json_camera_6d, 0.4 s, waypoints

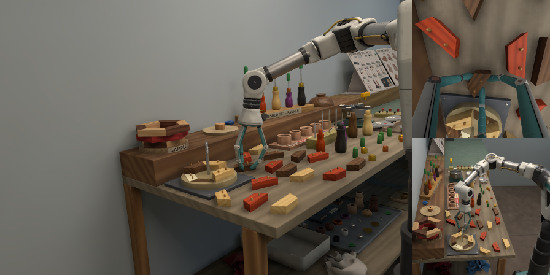R 138 99 1278, -8 98 17, 29 19 -94, 35, tips 0 -31 199, 17 12 198, -17 12 198. Base. Camera 403, -7 -97 -22
{"arm": {"position": [0.138, 0.099, 1.278], "rotation": [0.954, 0.021, 0.299, 0.290, 0.186, -0.939], "gripper": 0.035, "thumb": [0.000, -0.031, 0.199], "index": [0.017, 0.012, 0.198], "middle": [-0.017, 0.012, 0.198]}, "base": [0.000, 0.000, 0.000]}

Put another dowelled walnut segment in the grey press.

{"arm": {"position": [0.136, 0.079, 1.265], "rotation": [0.958, 0.024, 0.287, 0.277, 0.187, -0.942], "gripper": 0.020, "thumb": [0.000, -0.023, 0.197], "index": [0.015, 0.005, 0.197], "middle": [-0.017, 0.007, 0.198]}, "base": [0.000, 0.000, 0.000]}
